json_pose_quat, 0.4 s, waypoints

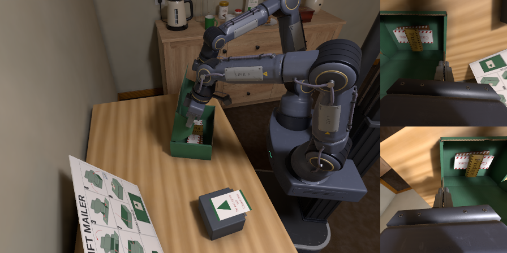R 519 -112 192, 30 1 -95, -7 100 -1, 2. L 518 130 193, 30 -1 -95, 8 100 2, 2. Base. Camera 432 749 758, 10 -72 -68, -99 -13 -1
{"right": {"position": [0.519, -0.112, 0.192], "rotation": [0.150, -0.035, 0.988, -0.002], "gripper": 0.002}, "left": {"position": [0.518, 0.130, 0.193], "rotation": [0.150, 0.042, 0.988, 0.003], "gripper": 0.002}, "base": [0.000, 0.000, 0.000]}

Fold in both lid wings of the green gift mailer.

{"right": {"position": [0.495, -0.102, 0.171], "rotation": [0.266, 0.044, 0.963, 0.003], "gripper": 0.001}, "left": {"position": [0.495, 0.122, 0.171], "rotation": [0.268, -0.038, 0.963, -0.003], "gripper": 0.000}}
